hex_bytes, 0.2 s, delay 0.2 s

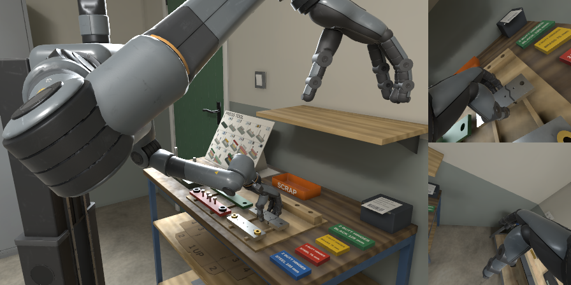R 198 63 483, 0 100 0, 100 0 -9, 96, tips 17 -13 122, 29 106 123, 6 107 125, -18 107 121. L 173 552 1028, 0 100 0, -85 0 -52, 42, tips 17 -18 123, 26 -76 124, 6 -77 124, -15 -76 121. Base. Camera 590, -1 27 96, 100 3 0

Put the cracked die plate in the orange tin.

8008008008008008000008008008008008008008008008008008008006EC64A79D800800800B7D800800800800800800800800800800800800800800800
